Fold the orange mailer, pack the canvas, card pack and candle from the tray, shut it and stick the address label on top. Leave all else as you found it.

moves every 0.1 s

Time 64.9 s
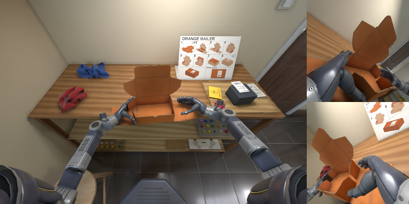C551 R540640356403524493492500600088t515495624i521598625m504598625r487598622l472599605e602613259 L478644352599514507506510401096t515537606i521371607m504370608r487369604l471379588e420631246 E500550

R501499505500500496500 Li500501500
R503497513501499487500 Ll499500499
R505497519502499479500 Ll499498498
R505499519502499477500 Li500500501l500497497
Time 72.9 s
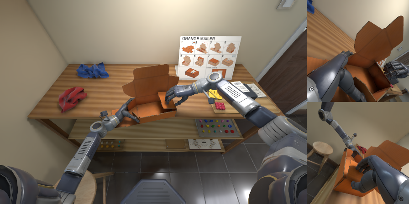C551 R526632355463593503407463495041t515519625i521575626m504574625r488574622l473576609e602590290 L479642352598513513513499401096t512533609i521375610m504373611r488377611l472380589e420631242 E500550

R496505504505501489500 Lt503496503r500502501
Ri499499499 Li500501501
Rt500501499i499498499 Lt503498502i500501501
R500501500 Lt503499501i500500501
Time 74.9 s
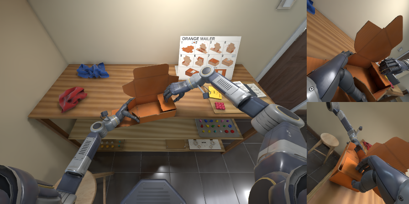C551 R525634362475596508404476485034t515523624i521573625m504571625r488567622l473570609e595585298 L479643352598513514514499401096t515534608i521374610m504373611r488377612l473381590e421631243 E500550

R498509511515495491500t500497500i500501500m500503500r500507500l500507500 Lt500498502i500501501
R498512505519498490500m500504500e510496494 Lt500496503m500501501
R498513502522499491500i500499500m500502500
R498514501523499494500 Lt501498501
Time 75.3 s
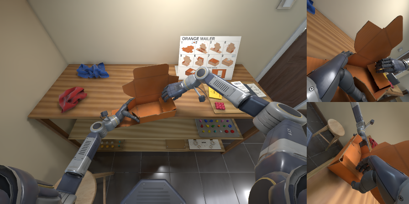C551 R524638366487594532403494476040t515520624i521576625m504574625r488574622l473576609e597584297 L479643352598513514514499401096t515533609i521374610m504374611r488377612l473381590e421631243 E500550

R499514500524500500500m500499500 Lm500499500
R500515500524500504500i500497500e514526471 Lt501499500
R500514500524500506500 Li499500500
R499512500521500505500 Lt500499501
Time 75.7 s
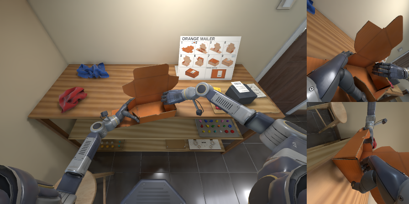C551 R524643368484580559403500474039t515520624i521575625m504574625r488574622l473577609e603595285 L479643352598513514514499401096t515533609i521374610m504373612r488377612l473381590e421631243 E500550

R499507500512501503500 Lt500498502
Ri500497500 Lt500497503i500501501m500501500
Lt500498502
R500500500i501497500 Lt500499501
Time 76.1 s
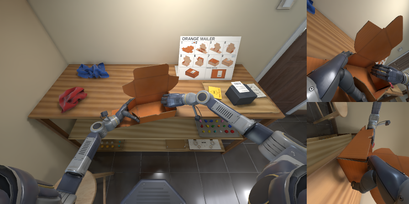C551 R523645368482569570403500475039t515520624i521574626m504574625r488574622l473577609e603600280 L479643352598513514514499401096t515533610i521374610m504374612r488377612l473381590e421631243 E500550

Lm500499500
hold
Rt500505500i500498500m500495500r500495500l500495500 Lt501499500i501500500
R501500500i499499500
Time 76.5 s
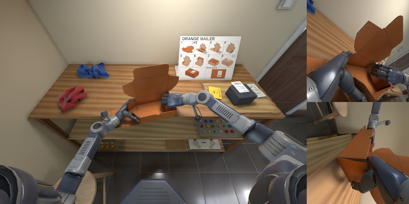C551 R523645368482569570403500475038t515520624i522573626m504573625r488574622l473576609e603600280 L479643352598513514514499401096t515533610i521374611m504373612r488377612l473381590e421631243 E500550

Rm500495500r500495500l500495500
R501499501t500504500m500495500r500495500l500495500
R501499501m500495500r500495500l500495500
R502499501t500504500m500500499r500495500l500495500
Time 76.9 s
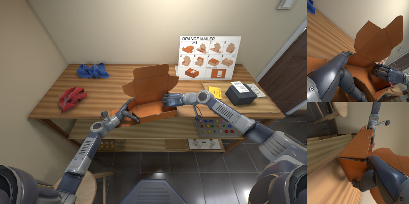C551 R524645368482569570403500475030t515526624i521574626m504568626r488567622l473569609e603600280 L479643352598513514514499401096t515534609i521374610m504373612r488377612l473381590e421631243 E500550

R502499501t500504500m500501499r500495500l500495500
R502499501t500504500r500495500l500495500
R502499501t499504500r500495500l500495500
R502499501t499504500r500499500l500495500
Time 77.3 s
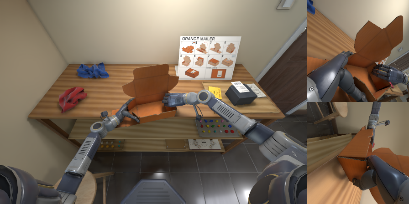C551 R525645368482569570403500475026t515531624i521575626m504569625r488562622l473562609e603600280 L479643352598513514514499401096t515534609i521374610m504373612r488377612l473381590e421631243 E500550

R502498501t500502500l500495500
R502498501t501509497i500492498m500497499r500503499l500507500
R502499501t502522491i500485496m500494498r500503499 Lt501500500
R502499501t504532484i500479494m500490497
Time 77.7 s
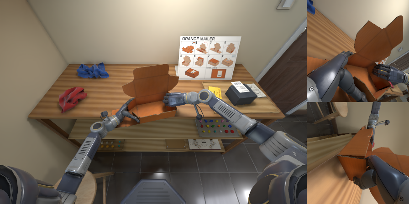C551 R526644369482569570403500475016t516537623i521570625m504567624r487564622l473565609e603600280 L479643352598513514514499401096t515534609i521374610m504373612r488377612l473381590e421631243 E500550

R500499500t503526487i500484495
Rt501517493i499487497m501493498r500497499 Lt500499501
Rt501515494l500499500
Ri499489498
